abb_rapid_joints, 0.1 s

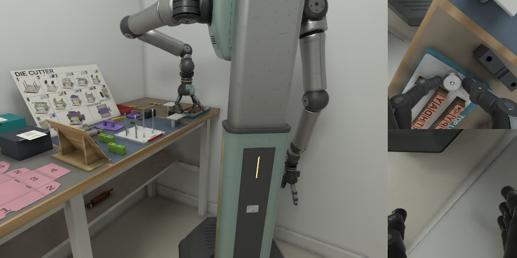R joints -16 10 -2 45 -6 -28 2, 150 -333 434, 1 -5 -100, 99 11 0, 126, tips 0 -75 145, 23 74 147, 0 74 147, -23 74 147. L joints 78 47 -111 124 -70 -23 69, 350 212 859, -1 1 -100, 10 100 1, 26, tips 0 23 144, 23 -100 132, 0 -21 146, -23 -98 133. Torso joints 817. Base. Camera -908 322 1207, 93 -11 -34, -11 -99 2
T_ROB_R: MoveAbsJ [-16.3,9.7,-2.5,44.9,-6.4,-27.7,2.1], vmax, fine, tool0;
T_ROB_R: g_MoveTo 126.1;
T_ROB_R: Set_thumb [0.0,-75.4,145.1];
T_ROB_R: Set_index [23.0,73.7,146.7];
T_ROB_R: Set_middle [0.0,73.7,146.7];
T_ROB_R: Set_ring [-23.0,73.7,146.7];
T_ROB_L: MoveAbsJ [77.8,47.5,-110.6,124.3,-70.1,-23.1,68.7], vmax, fine, tool0;
T_ROB_L: g_MoveTo 26.1;
T_ROB_L: Set_thumb [0.0,22.6,144.3];
T_ROB_L: Set_index [23.0,-99.5,132.0];
T_ROB_L: Set_middle [0.0,-21.2,146.0];
T_ROB_L: Set_ring [-23.0,-97.7,133.5];
Set_torso [817.3];
Set_base [0.0,0.0,0.0];

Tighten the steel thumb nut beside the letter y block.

T_ROB_R: Set_thumb [0.0,-75.3,145.1];
T_ROB_R: Set_index [23.0,73.6,146.8];
T_ROB_R: Set_middle [0.0,73.6,146.8];
T_ROB_R: Set_ring [-23.0,73.6,146.8];
T_ROB_L: MoveAbsJ [77.9,47.3,-110.6,124.4,-70.2,-23.0,69.0], vmax, fine, tool0;
T_ROB_L: g_MoveTo 24.3;
T_ROB_L: Set_thumb [0.0,20.1,145.3];
T_ROB_L: Set_index [23.0,-102.4,129.9];
T_ROB_L: Set_middle [0.0,-19.2,147.0];
T_ROB_L: Set_ring [-23.0,-102.0,129.8];
Set_base [-0.2,-0.1,0.0];
